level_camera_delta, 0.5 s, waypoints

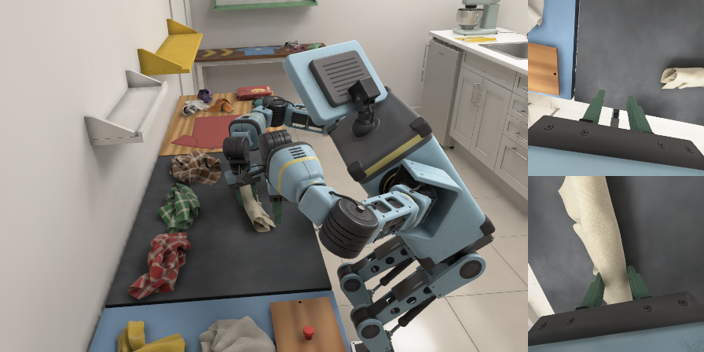R -86 763 1279, 13 99 5, -96 14 -25, 39. L 10 641 993, 0 100 0, -7 0 100, 39. Base. Camera 1600, -2 46 89, 100 4 0

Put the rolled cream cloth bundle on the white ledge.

R497441503496505514494 L500500500 B500500500
